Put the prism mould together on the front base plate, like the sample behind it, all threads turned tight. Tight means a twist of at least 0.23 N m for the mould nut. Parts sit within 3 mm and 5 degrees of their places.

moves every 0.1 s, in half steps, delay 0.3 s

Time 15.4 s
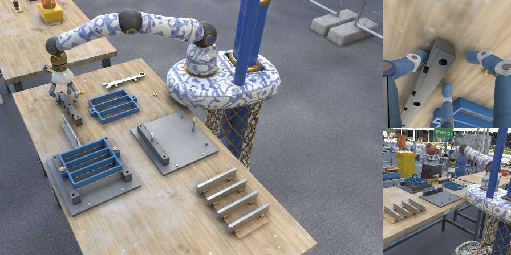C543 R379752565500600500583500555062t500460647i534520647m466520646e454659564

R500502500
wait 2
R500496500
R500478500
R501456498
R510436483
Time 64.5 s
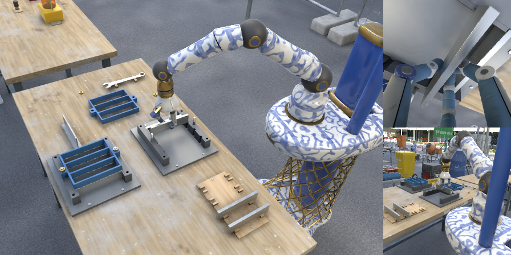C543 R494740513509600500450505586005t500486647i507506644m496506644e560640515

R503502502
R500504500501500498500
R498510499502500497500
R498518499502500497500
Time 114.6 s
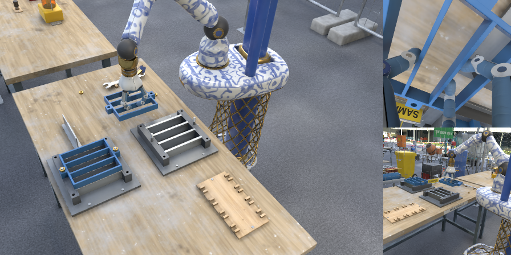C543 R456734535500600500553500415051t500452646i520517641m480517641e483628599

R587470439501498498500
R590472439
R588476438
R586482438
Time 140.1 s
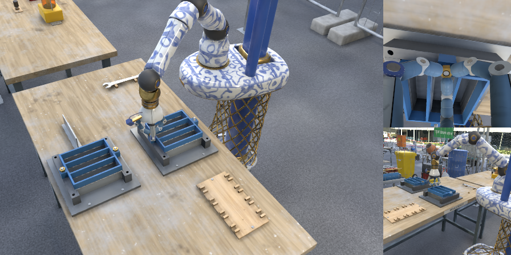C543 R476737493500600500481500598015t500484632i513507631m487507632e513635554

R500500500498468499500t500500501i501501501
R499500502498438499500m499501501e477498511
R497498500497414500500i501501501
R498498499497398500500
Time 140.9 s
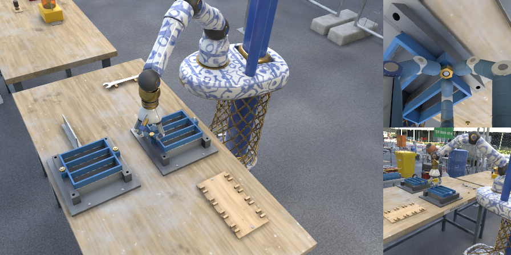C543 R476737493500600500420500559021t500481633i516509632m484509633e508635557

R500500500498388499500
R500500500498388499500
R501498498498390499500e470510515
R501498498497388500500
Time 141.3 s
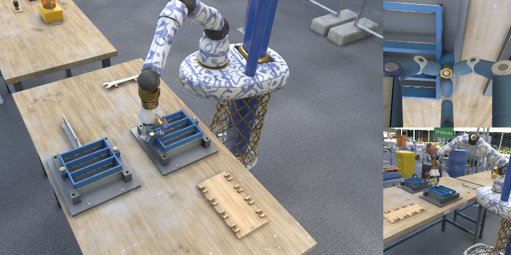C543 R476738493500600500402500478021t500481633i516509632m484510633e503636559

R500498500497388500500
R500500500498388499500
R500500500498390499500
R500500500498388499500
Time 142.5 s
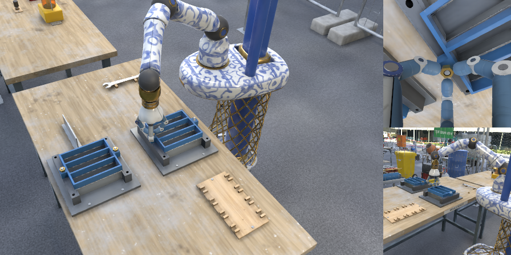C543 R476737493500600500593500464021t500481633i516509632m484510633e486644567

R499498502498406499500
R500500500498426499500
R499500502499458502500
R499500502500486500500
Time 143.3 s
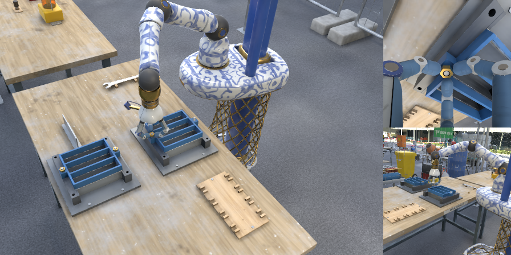C543 R476737493500600500575500566021t500481633i516509632m484510633e480650570

Rt500505500i496498500m504497500
Rt500504500i495498500m504497500
Rt500502499i496498498m504498498
Rt500507495i490494492m511494492
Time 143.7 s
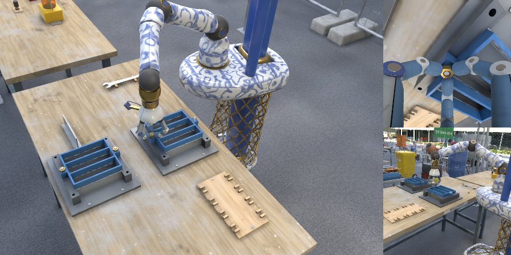C543 R476738493500600500575500566015t500485633i514508633m486508633e480650570

R502500501500506500500t500507494i490494491m511494491e496504502
R502500501500530500500t500504496i494496495m507496494
R500500500500560500500t500505496i493496495m508496494
R500500500503588500500t500506496i492496495m508495494
R500500500503604500500i492496494m509495493
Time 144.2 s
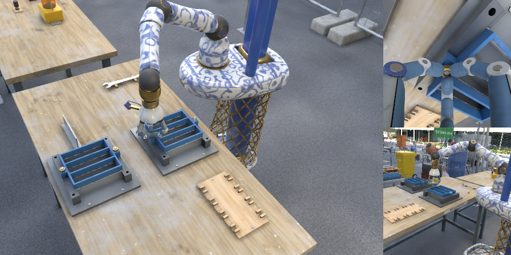C543 R476738493500600500576500565011t500486632i512506632m488507632e480650570

R501500498502608501500t500507496i491495494m510494493
R500500497502610501500t500507495i490495493m510494492e516486492
R498500499500612500500t500508495i489495492m511494492
R498500499500610500500m511493491
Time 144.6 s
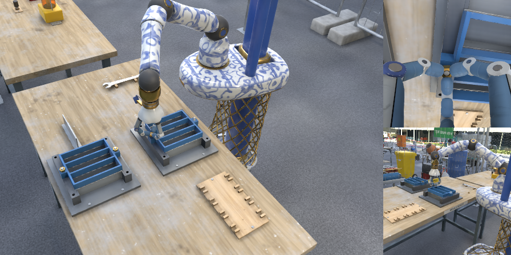C543 R476738493500600500600500509011t500486632i512506632m488507632e483647569

R498500499502612501500t500509494i488494491m512492491
R497502498503612500500
R497502498503610500500i487493490m513492490
R496502499502612501500t500510493i486493489m514491489
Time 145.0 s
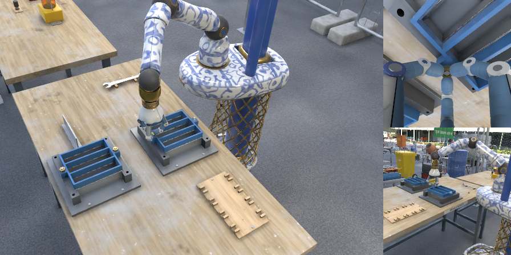C543 R476737493500600500573500431011t500486632i512506632m488507632e487643567

R497502500502610501500
R497502500502610501500t500511492i485492488m515491488
R496502502502612501500e519494491
R496502502500612500500
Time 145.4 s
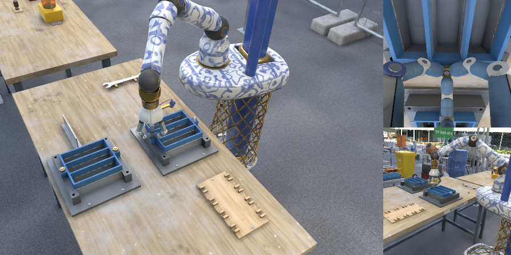C543 R476737493500600500496500400011t500486632i512506632m488507632e493640564

R496502502501610498500
R496502502503612500500
R498502503502612501500
R498504503502610501500
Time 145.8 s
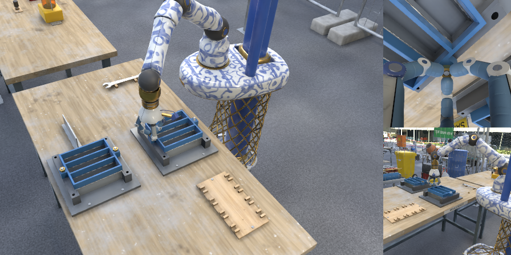C543 R476737492500600500422500437011t500486632i512506632m488507632e498637562

R498504503503610500500
R499504504503610500500
R499504504503612500500
R499504504503610500500
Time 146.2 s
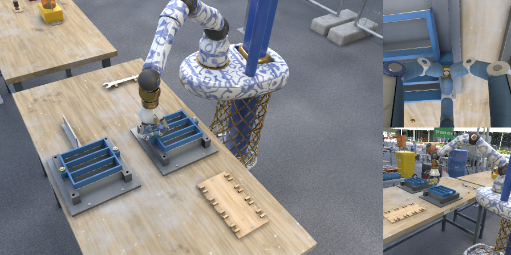C543 R476737493500600499401500517011t500486632i512506632m488507632e504636559

R499504504504596501500
R499504504503576500500
R499504504502542501500
R500504503502514501500
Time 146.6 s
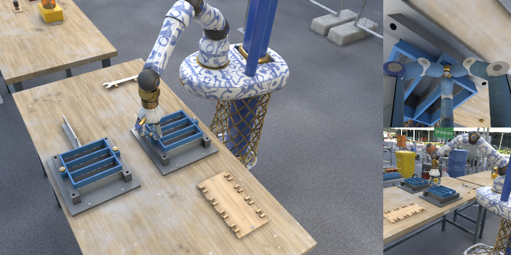C543 R476737493500600499447501585011t500486632i512506632m488507632e510635556

hold
hold
Rt500506496i492496495m508495494
Rt500501500i499500500m501500500
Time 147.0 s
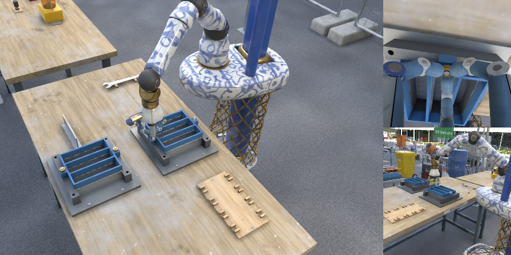C543 R476737493500600500481500598011t500486632i512506632m488507632e513635554

Rt500499500i501500500m499500500
Rt500498500i502501500m498501500
Rt500497500i503502500m498502500
Rt500497500i503502500m497502500
Rt500497500
hold
R499500502500482500500i501501500
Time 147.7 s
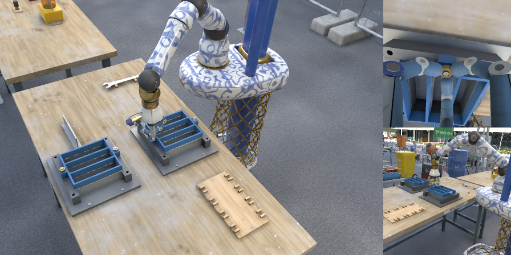C543 R476737493500600500481500598016t500483632i514507632m486508632e513635554

R499498502500454500500m499501500e481498509
R499498502498426499500t500500501i501501501
R500498500498404499500
R501500498498392499500
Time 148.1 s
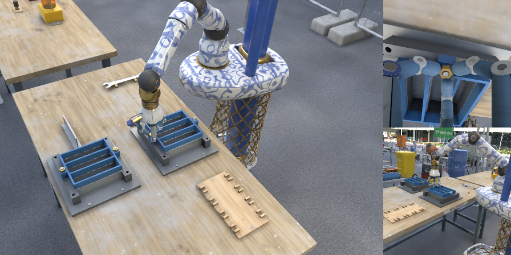C543 R476738493500600500471500596020t500481632i516508632m484509632e512635554

R498500499498390499500
R498498499498388499500i500501500
R500498500497388500500
R500500500497390500500
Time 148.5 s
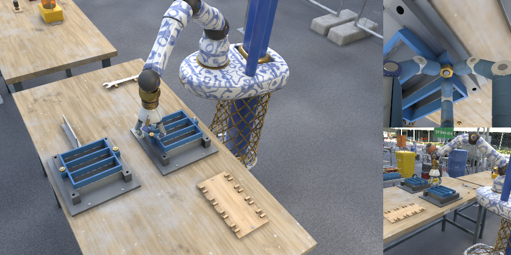C543 R476738493500600500414500551022t500481633i516509633m484509632e507635557

R500500500498388499500
R498498499498390499500
R501498498498390499500
R501500498498390499500e471514514
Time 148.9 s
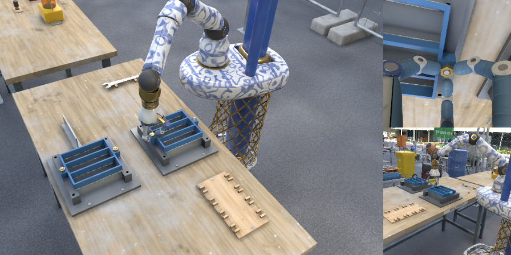C543 R476738493499600500405499468022t500481633i516510633m484510632e502636560

R500500500498390499500
R500500500500388500500
R502498501499390502500
R503498500498390499500
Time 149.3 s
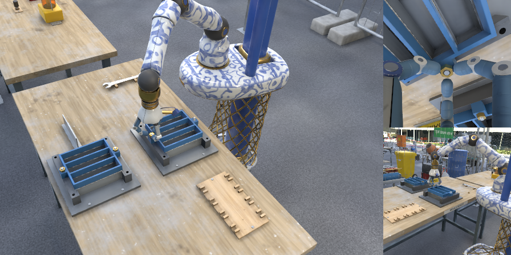C543 R476738493500600500462500408022t500481633i516510633m484510632e496638563

R500500500498388499500
R500500500498390499500e474518513
R502498501498388499500
R499498502497388500500
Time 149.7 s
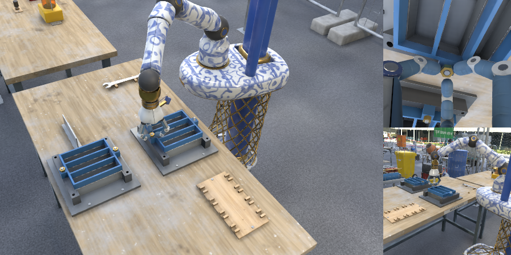C543 R476737492500600500544500410022t500481633i516510633m484510632e491641565

R500500503497390500500
R502500501500392500500
R502500501500390500500
R500500500497398500500e477522511
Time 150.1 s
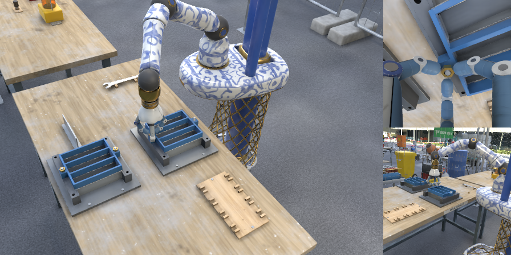C543 R476737493500600500597500474022t500481633i516510633m484510632e485645568

R499498502497414500500
R499498502500442500500
R500500500500472500500
hold
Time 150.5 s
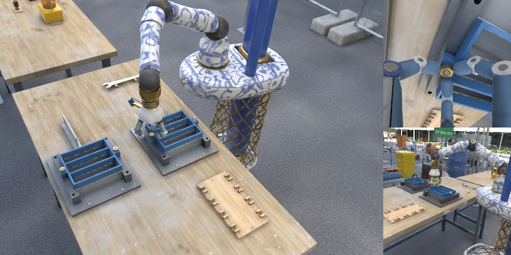C543 R476738493500600500586500551022t500481633i516510633m484510632e481649570

hold
Rt500503500i498498500m502499501
Rt500505500i496497500m504498501
Rt500505500i496497500m504498500
Rt500505500i495498500m505497500
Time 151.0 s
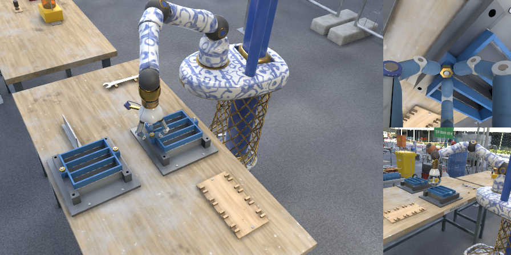C543 R476738493500600500575500566022t500481633i516510633m484510632e479650570

Rt500500499i499500499m501499499
Rt500502498i496498497m505497497
R502502501500506500500m505497496
R500500500500530500500t500503499i496497498m506497497
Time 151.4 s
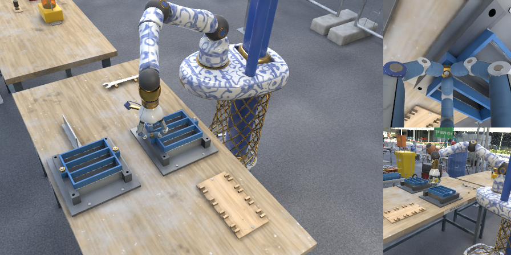C543 R476737493500600500575500566013t500486633i512507633m487508633e479650570

R500500500501560498500t500504498i495497497
R500502500503586500500t500505498i494497497m506496496
R500502500502602501500t500505497i493496495m507495495
R500502500502610501500i492496495m508495495e517484493
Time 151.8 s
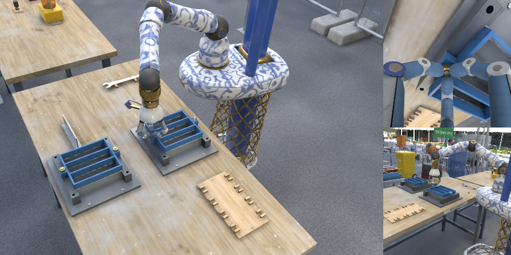C543 R476737493500600500581500558011t500486632i511506632m488507632e480650570

R498502499503612500500t500506496i492495494m509494494
R498502499503612500500i491495494
R498502499502612501500t500507496i490494493m510494493
R498502499502612501500t500508495i489494492m511493492
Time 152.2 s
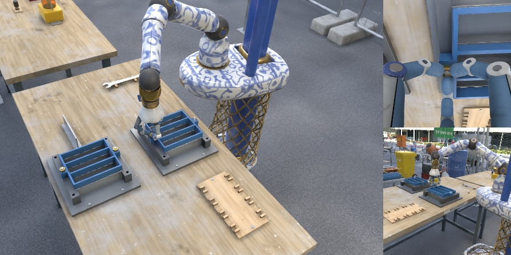C543 R476737493500600500599500489011t500486632i511507632m488507633e484646569

R498502499502610501500
R496504499500612500500t500509494i488493491m512493491
R496504499500612500500e517490490
R496504499503612500500i486493489m513492490
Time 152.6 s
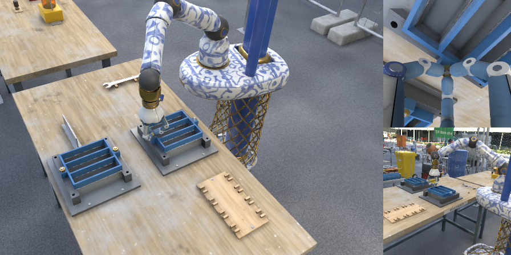C543 R476737493500600500556500417011t500486632i512506632m488507633e489642566

R494504501503610500500t500510493
R496504502502610501500
R496504502502612501500
R496504502503612500500
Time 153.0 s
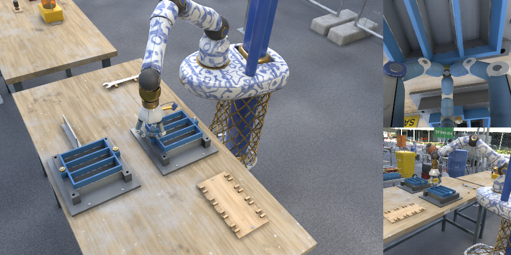C543 R476737493500600500475500403011t500486632i512506632m488507632e494639564

R495504504503612500500
R497504505502610501500
R497504505502610501500e520496489
R497504505503612500500
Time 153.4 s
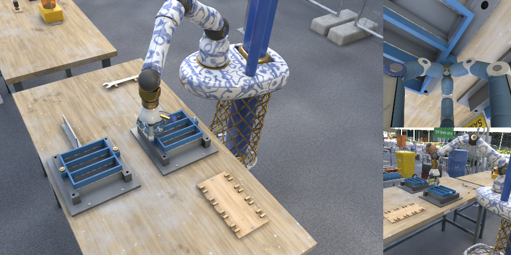C543 R476737492500600500411500455011t500486632i512506632m488507632e500637561

R498504506503610500500
R499506504504610501500
R499506504504608501500
R499506504502596501500
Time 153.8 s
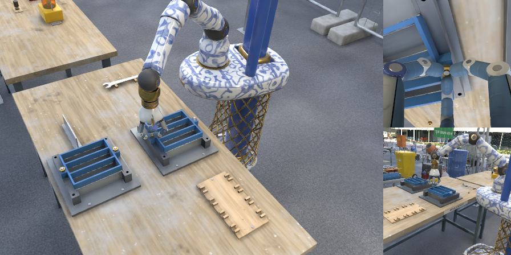C543 R476737493500600500407501538011t500486632i512506632m488507632e505636558

R499506504502576501500t500511493i485493489m514492490
R499504504503542500500
hold
hold
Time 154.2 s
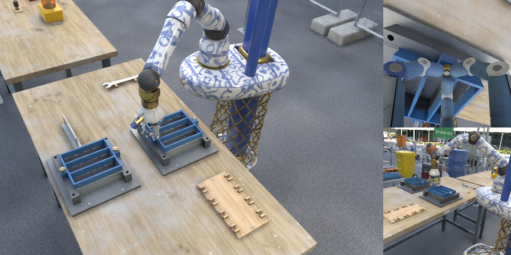C543 R476737493500600499462500593011t500486632i512506632m488507632e511635555

R499506504500500500500t500509495i488495492m511494493
Rt500503498i496498497m504498497
Rt500499500i501500500m499500500
Rt500498500i501501500m499501500
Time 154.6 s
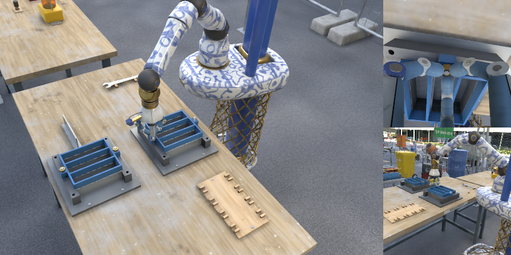C543 R476737493500600500481500598011t500486632i511506632m488507633e512635555

Rt500498500i502502500m498502500
Rt500497500i503502500m497502500
Rt500496500i504502500m496502500
Rt500496500
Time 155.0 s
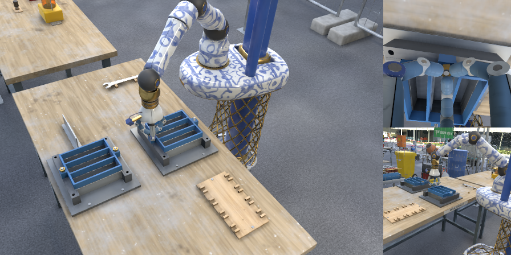C543 R476737493500600499481501598012t500485632i512506632m488507632e512635555

hold
Rt500500501
R500498500500494500500i501501500
R500498500500468500500
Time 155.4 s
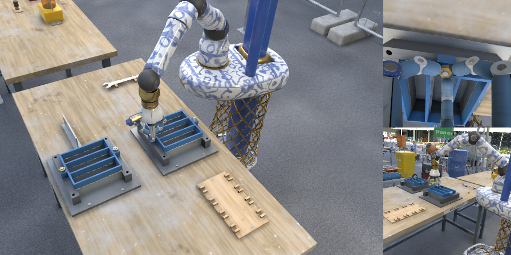C543 R476738493500600500481500598021t500481632i515508632m484509632e512635555

R500500500500438500500
R500500500498414499500
R500500500498398499500
R500498500497392500500e468502517
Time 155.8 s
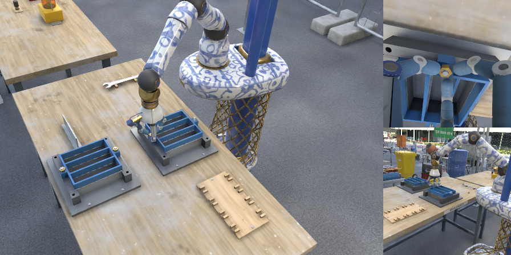C543 R476737493500600500471500596022t500481633i517509632m483509633e512635555

R498498499497388500500
R497498500498388499500
R500500500498388499500
R501500498498390499500
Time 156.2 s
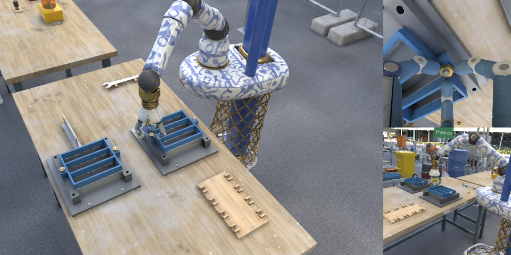C543 R476738493500600500414500551022t500481633i517509632m483509633e506636558

R500498500498388499500
R500498500498388499500
R500500500498390499500
R501500498497390500500
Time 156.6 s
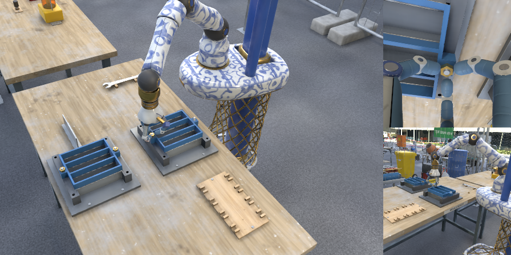C543 R476738493500600500405500468022t500481633i517509632m483509633e500637560

R501500498497390500500
R500498500500390500500
R500498500500390500500e471516514
R502500501498390499500
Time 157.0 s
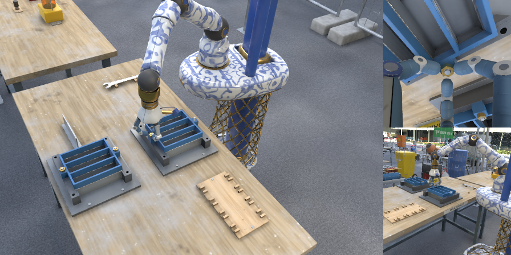C543 R476738493500600500461500408022t500481633i517509632m483509633e495639563

R502500501498390499500
R502500501498390499500
R500498500498390499500
R499498502497390500500
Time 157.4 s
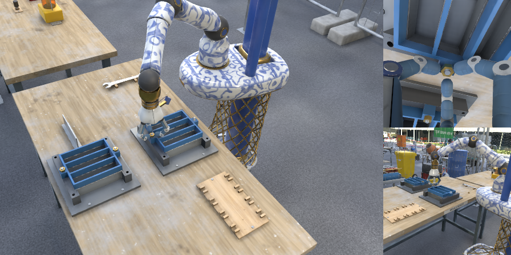C543 R476737493500600500544500410022t500481633i517509632m483509633e489642566

R502500501497388500500
R502500501500390500500
R500500500500392500500e479522509
R499498502497404500500
